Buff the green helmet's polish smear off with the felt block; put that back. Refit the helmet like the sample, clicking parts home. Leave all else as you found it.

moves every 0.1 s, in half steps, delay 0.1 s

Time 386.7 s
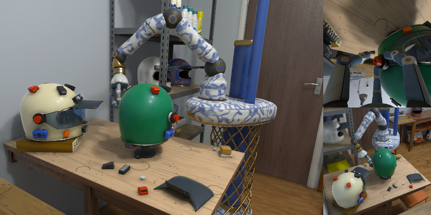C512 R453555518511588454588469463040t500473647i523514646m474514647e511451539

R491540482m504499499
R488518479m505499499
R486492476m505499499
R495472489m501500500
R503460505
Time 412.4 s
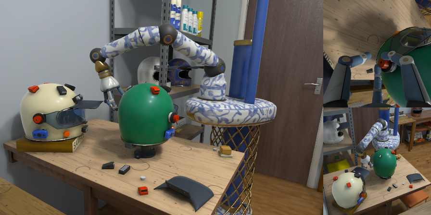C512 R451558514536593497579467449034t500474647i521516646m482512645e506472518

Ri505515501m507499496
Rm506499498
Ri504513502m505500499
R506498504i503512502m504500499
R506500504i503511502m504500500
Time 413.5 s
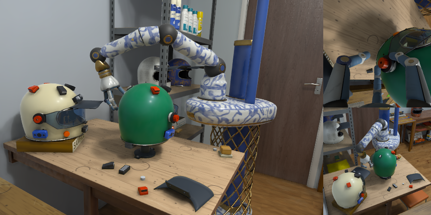C512 R451557515536593496579467448044t500473647i526526649m478513646e505472518

Ri495494499
R501500502i494493498m503499500
Ri494493498
Ri495494498
R501500502496500502500i499493499m503499499
R502500504485500510500i502495500
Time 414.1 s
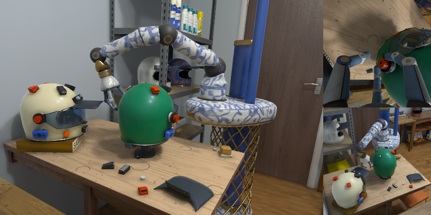C512 R451557515536593496579467448037t500473647i521517646m478513647e505472518

R504500503475500517500
R504500503471500518500i502500500m502500499
R502500504470498516500
R502498504468498517500m502500499
R502498504469500519500m501500500
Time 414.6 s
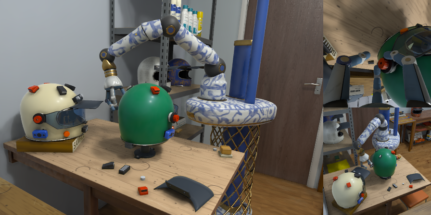C512 R451558515523594474584467457037t500473647i523513646m478513646e508463523

R502498504469502519500
R501498502474500515500m501501500
R498492496m500501500
R496482491496500502500
R496470486m499500500
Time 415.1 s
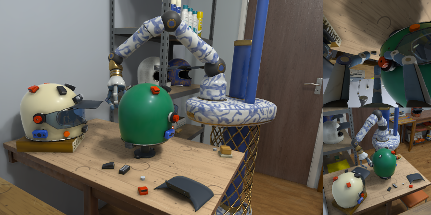C512 R451556514512589455588469463037t500473647i524514646m478514646e510456531

R503470501
R520494533i497500500m499500500
R525520543
R507526514
R490530485
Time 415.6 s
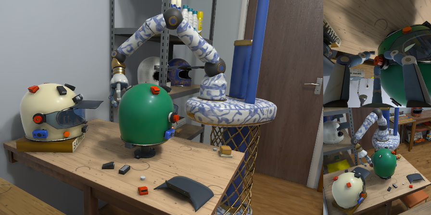C512 R454554519512588455588469463040t500473647i524514647m474515647e512453533

R490544478
R491544480m504496500
R487518477m506497499
R487488477
R497470493m501500500
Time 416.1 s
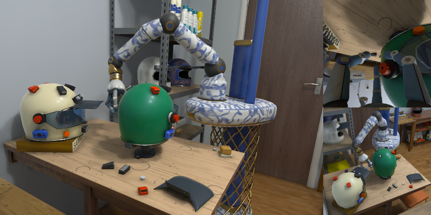C512 R450561513512588455588469463038t500473647i524514647m477513647e508458531

R503460505
R501456502m499501500
R504466505i497500499
R519494531
R525520543
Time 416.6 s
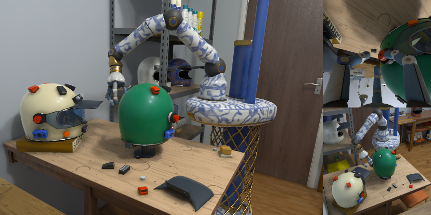C512 R451552514512589455588470463039t500473647i524514647m477513647e511454531

R508526516
R490530485
R490544478m503498500
R491544480m504497500
R487518477m507497499
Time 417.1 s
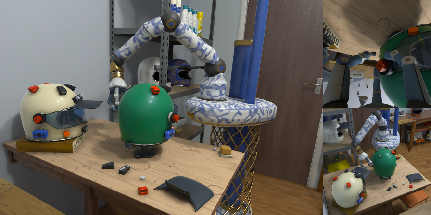C512 R452560515512588455588469463041t500473647i523514647m473515647e509456532

R487488477
R497470493m501500500
R503460505m499501500
R501456502
R503466505
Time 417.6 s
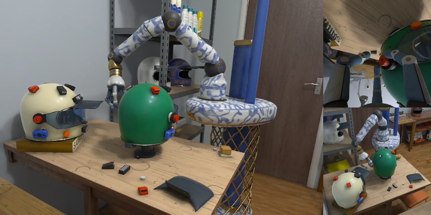C512 R451555513512589455588469463039t500473647i526514647m477513646e510456531

R519494531i496500499
R526520545
R510526515i499500500
R490530485i501500500
R489544477i501500500m503498500
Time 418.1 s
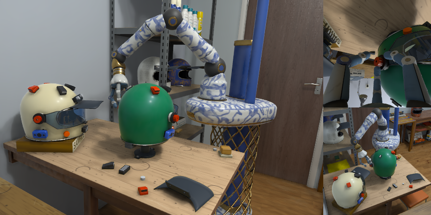C512 R453555518512588454588469463040t500473647i523514647m474516646e511453533

R489542481m504497500
R487516477m506497499
R488492479
R499480498m501500500
R508478516m499501500
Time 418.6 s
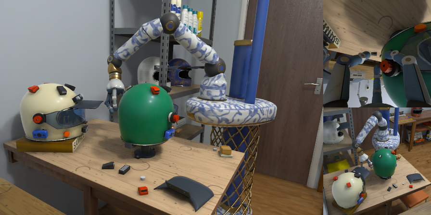C512 R450560512512589455588469463038t500473647i524514647m477513646e508458530

R509486514498500501500
hold
hold
hold
R504498498t500502500i498499500m501499500
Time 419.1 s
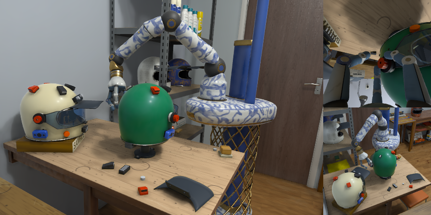C512 R451557514512588455588469463039t500473647i524514647m476514646e510456532

R507496497t500508500i494496500m506497500
R505496497t500512500i490494500m510494500
Rt500508500i492495500m505497500
Rt500502497i494497496m507497496
R500500500t500507494i485492490m516492490
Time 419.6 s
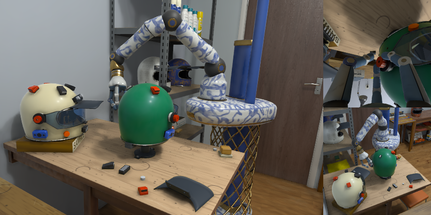C512 R452557514512588455588469463025t500483647i518510648m479511648e510455531

R499500498505500497500t500515490i476487483m526487483
R498498501511500495500t500515491i475487482m527486482
R496496500519500489500t500508495i475488484m526488484
R492496502528500484500t500501500
R492496502533500482500
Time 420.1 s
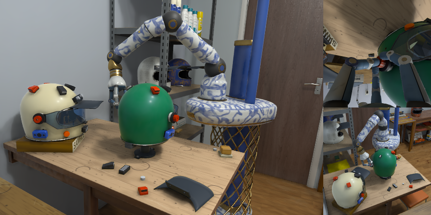C512 R453557513518591464586467460011t500497636i518504644m482505644e510457528

R492498502538500482500i475492485
R492498502538502482500m524491486
R492498502535502481500
R493500503524500486500
R494500505516500492500
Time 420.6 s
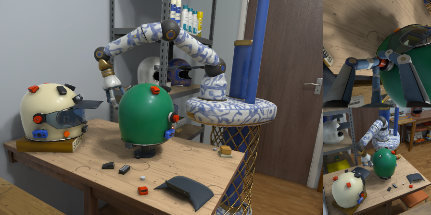C512 R452556513533594492580467450006t500497637i512498640m484507643e508467519

R502502508509500496500t500504499i481497490m524487485
Rm523487486
Rt500504499i480497490
R501500502500500500500t500505498i479497489m524487485
hold
Rt500506497i478497488m524487484
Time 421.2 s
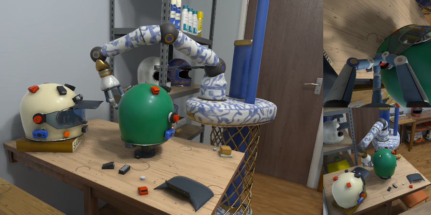C512 R452556512536593496580468449002t500498638i511497641m487507644e506471517

Rm524487484
Rm524487483
R502502510t500502499i483500492m520489488
R505504515t500496502i491504497m512494494
R507506519t500490505i499509502m504498499
R509508518504502498500t500488505i503511504m501500500
hold
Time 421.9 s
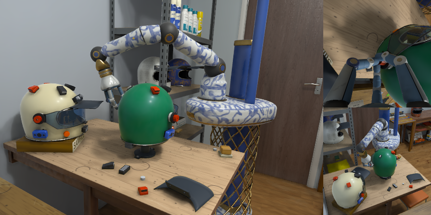C512 R452556512535593496580468449005t500496640i511497642m486507645e506471517

Rt500495502i501508502m508498498
Rt500508496i491501496m520491491
Rt500517491i482495489m529485483
R505506506t500518490i479493486m532483479
Rt500510494i485497491m528487484
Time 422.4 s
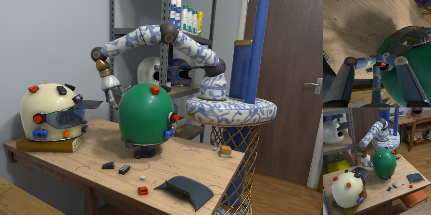C512 R452556514536593496579468448009t500492642i508499641m482508646e506471517

Rt500502499i492502497m519492491
Rt500496502i500506502m511496496
R506506508502500499500t500493503i505509505m506499499
Rt500494502
R501498502500500500500i505509504
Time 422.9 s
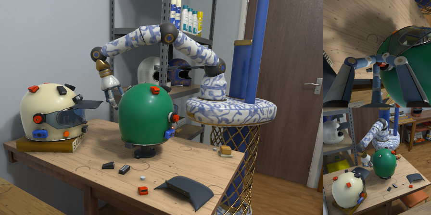C512 R452556513536593496579468448011t500489643i509499641m482508646e506471518

Rt500499501i503508503
Ri502507502
Rt500501500i501506502
R500498500500500500500t500501500
Rt500501500i500506502
R503500501i500505501
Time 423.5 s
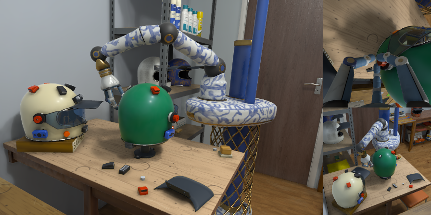C512 R451556513535593496579468449015t500486645i511501643m482510647e506471518

Ri499505501
Rt500501500i499504501
R500500500
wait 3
R503500501i499503501
R507506506502500499500t500495501i503506501m502499498
R510510506t500489501i509509502m497502499
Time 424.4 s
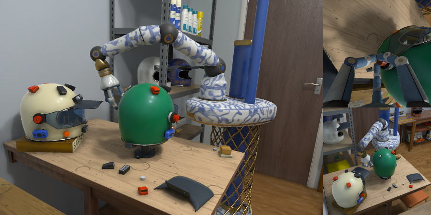C512 R451556513536593496579467449013t500487645i512501644m483509647e506471518

R510508506502500499500t500487501i513511503m495504499
Ri514512504m496504500
R504502500i511511503m498504500
Ri503505501
Ri499501500m501503500
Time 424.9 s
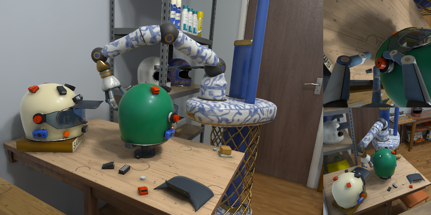C512 R453557514536593497579468448038t500474646i524513647m475512646e506471517

Rm501503500
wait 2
R498500501m501503500
R496500502
R495500504m501503501
R494498505
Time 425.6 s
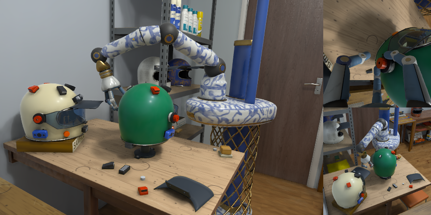C512 R452557514536593497579468448039t500474646i524514647m476514646e506471517

Rm502501500
hold
Rm502499499
Rm502498499
Rm502497499
hold
Rm502497499
hold
Rm503497499
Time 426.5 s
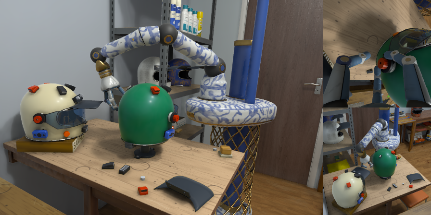C512 R451557515536593497579468448039t500474646i524514647m476514647e505472518

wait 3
R502498504487500506500
R502498504476500514500
R503498505468500517500
R502500504468500517500
R502500504469500519500
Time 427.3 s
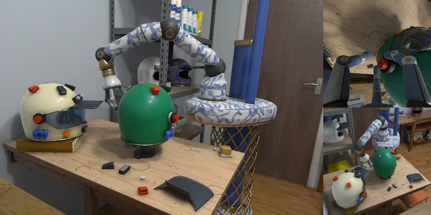C512 R451557515529594483582467453038t500474646i524514647m476513647e508465521

R504500503471500518500m503499499
R503500501470500516500
R501498502470500516500m503500500
R499494498481500511500m502501500
R498486492493500503500
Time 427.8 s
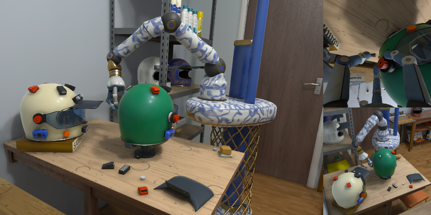C512 R451557515514589457587469462037t500474646i524514647m477512646e510456530

R494474487m500501500
R497466493m499501500
R513484523m498501500
R529514546
R515526526m499500500
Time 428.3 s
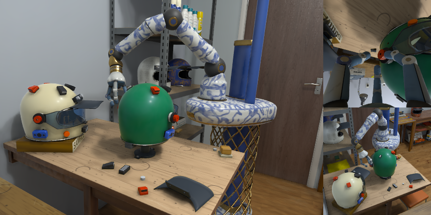C512 R452552515512588455588469463038t500474646i524514647m478513646e512453532

R494528492
R487540477
R491552477
R490546469m496493505
R486518467m503492502
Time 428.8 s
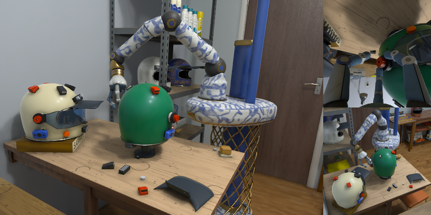C512 R452557516512587453588468464042t500474646i524514647m473519645e509456533

R494476487m503497500
R503462507m502500500
R502458504
R499460498
R513484523
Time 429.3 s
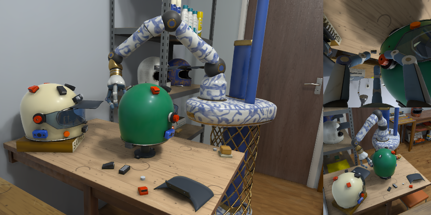C512 R451554513512588454588469463039t500474646i525514647m477513647e510455531

R527514547
R516526528
R496528491
R489540477m502499499
R491554476m500497501
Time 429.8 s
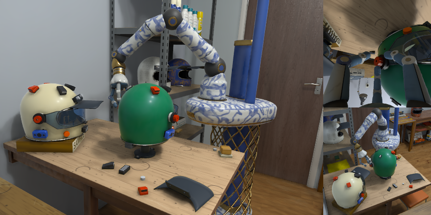C512 R453554518512588453588469463039t500474646i524514647m477516646e511454533

R490546469m499496504
R487532464m498491505
R494486483
R505460506m501498500
R503456505
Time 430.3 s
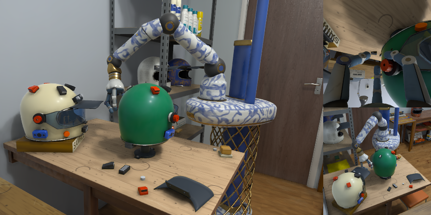C512 R450559512513588454588468463038t500474646i524514647m476513647e508458531

R497460499
R513484523
R527514547i498500499
R516526528i499500500
R495528489
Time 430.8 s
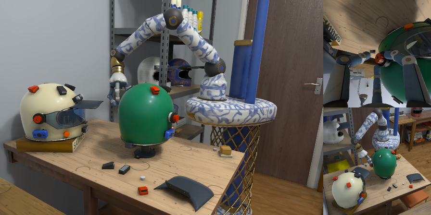C512 R453553518512588455588469463038t500474646i524514647m477513647e512453533

R489540477
R491554477
R488548470m498497504
R488534461m498493506
R495494485m503494501
